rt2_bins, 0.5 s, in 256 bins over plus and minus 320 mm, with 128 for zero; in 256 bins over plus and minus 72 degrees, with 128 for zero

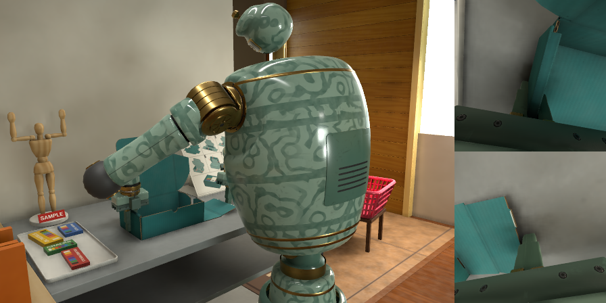R 499 -140 736, 0 16 -99, -1 -99 -16, 0. L 500 278 744, 9 0 -100, 0 -100 0, 9. Base. Camera -623 766 1209, 77 -62 -18, -63 -78 -2

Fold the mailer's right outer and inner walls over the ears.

0 128 133 134 152 127 128 255 128 128 128 128 128 128 238 128 128 128
